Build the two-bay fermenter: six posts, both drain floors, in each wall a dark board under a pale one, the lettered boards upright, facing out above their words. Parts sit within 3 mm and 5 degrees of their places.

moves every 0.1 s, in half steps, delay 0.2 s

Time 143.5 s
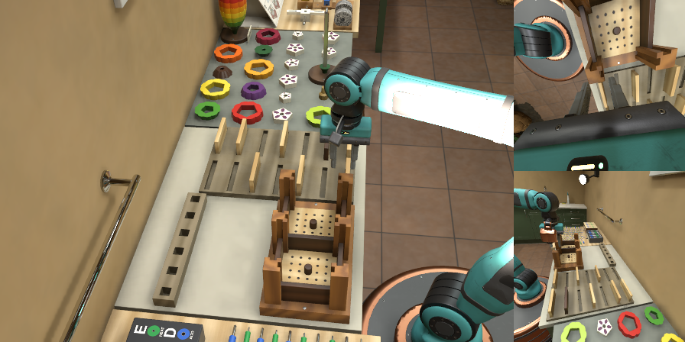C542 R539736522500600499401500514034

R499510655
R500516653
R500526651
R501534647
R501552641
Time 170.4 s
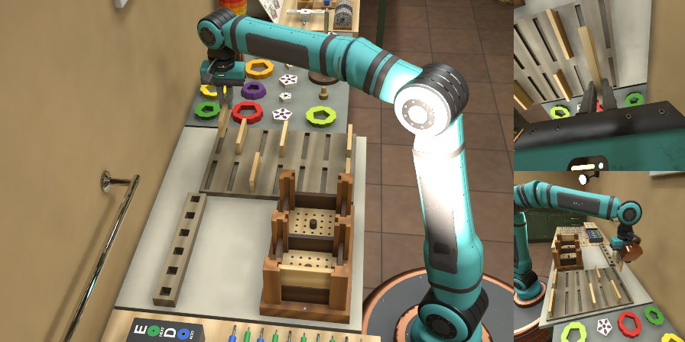C542 R469735579500600501401500514011

R549486345
R549492345
R549496345
R549498345
R549500345
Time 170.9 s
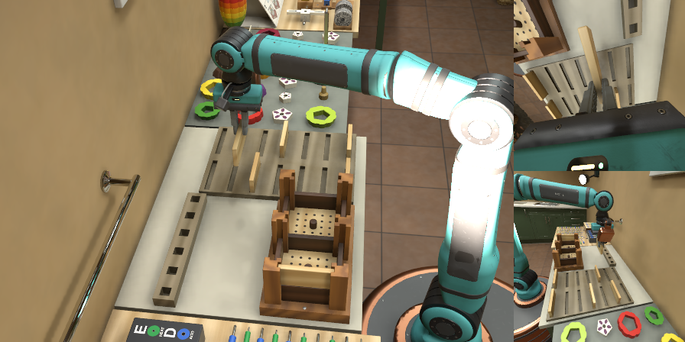C542 R480730544500600501401500514011

R549500345
R549500345
R548500347498500499500
R545502352
R541504366
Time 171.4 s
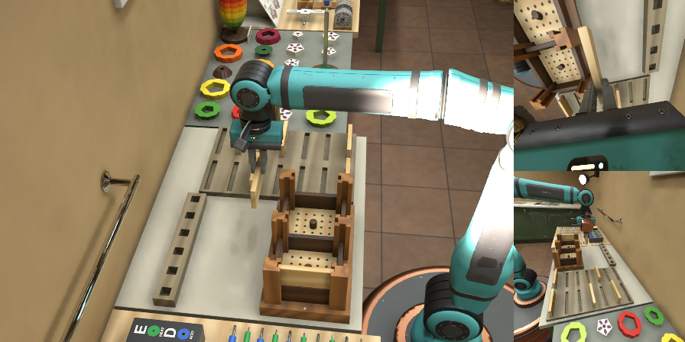C542 R491731507500600501401500514011

R531506396
R522506431
R511506466
R504506486
R501504498
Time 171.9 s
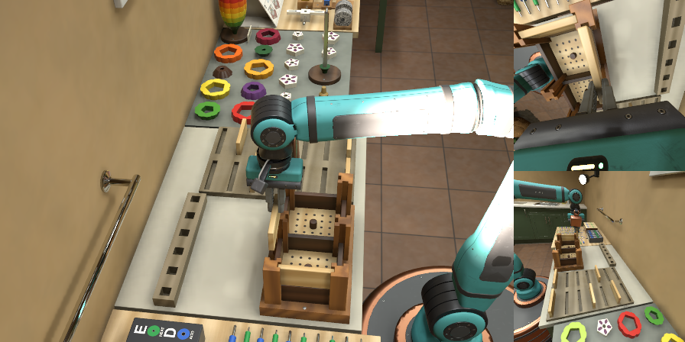C542 R500732479500600501401500514011

hold
hold
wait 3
R501500502
hold
hold
